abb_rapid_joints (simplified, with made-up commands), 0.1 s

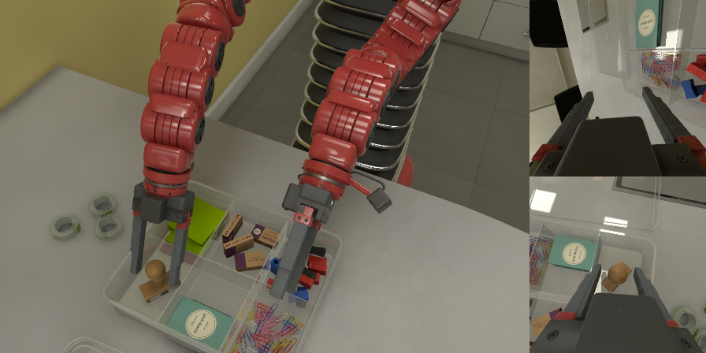R joints 26 21 -21 5 -23 -18 9, 808 -87 63, 54 7 -84, 11 -99 -1, 54. L joints 1 9 -9 23 -18 -20 -90, 780 118 138, 84 1 -55, -55 -2 -84, 80. Torso joints 680. Camera 1077 226 736, -59 -28 -76, -43 90 1
T_ROB_R: MoveAbsJ [25.5,20.6,-21.1,4.7,-22.9,-18.1,9.2], v10, fine, tool0;
T_ROB_R: g_MoveTo 53.8;
T_ROB_L: MoveAbsJ [1.0,9.1,-9.0,22.6,-17.9,-20.3,-89.8], v10, fine, tool0;
T_ROB_L: g_MoveTo 79.9;
Set_torso [680.5];

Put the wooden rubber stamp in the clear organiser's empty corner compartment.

T_ROB_R: MoveAbsJ [27.0,19.9,-22.3,5.7,-24.8,-18.9,7.7], v60, fine, tool0;
